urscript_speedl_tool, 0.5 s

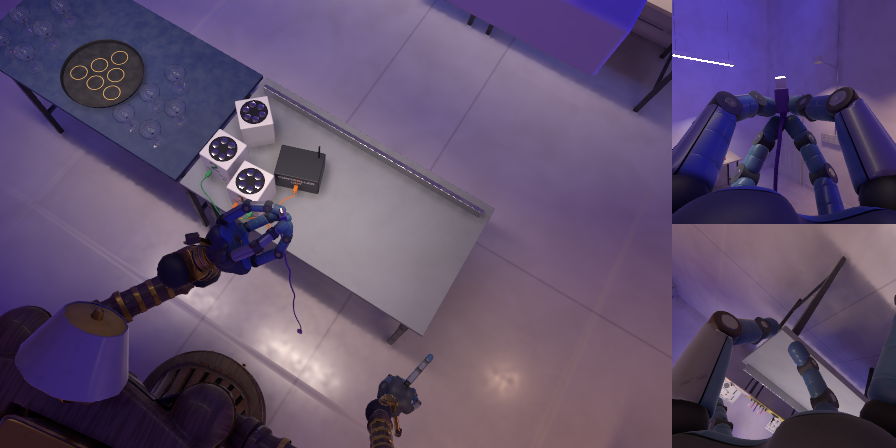R 349 1940 126, 47 82 32, -72 14 68, 24, tips 0 -22 178, 146 0 158, 0 22 179, -146 0 158. L -55 1001 382, 84 -49 23, -15 -62 -77, 13, tips 0 20 177, 19 -4 177, -2 -13 174, -12 0 173. Base. Camera 2877, 5 93 35, 100 -5 0

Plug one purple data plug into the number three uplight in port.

speedl(in_tool([0.000, 0.000, 0.000, 0.00, 0.00, 0.00]), a=5) # right
rq_move(224) # right
set_thumb([0.000, 0.000, 0.000]) # right
set_index([0.000, 0.000, 0.000]) # right
set_middle([0.000, 0.000, 0.000]) # right
set_ring([0.000, 0.000, 0.000]) # right
speedl(in_tool([0.115, 0.145, 0.146, -0.13, 0.09, -0.01]), a=5) # left
rq_move(254) # left
set_thumb([0.000, 0.000, 0.000]) # left
set_index([0.000, 0.000, 0.000]) # left
set_middle([0.000, 0.000, 0.000]) # left
set_ring([0.000, 0.000, 0.000]) # left
set_base([0.000, 0.000, 0.000])
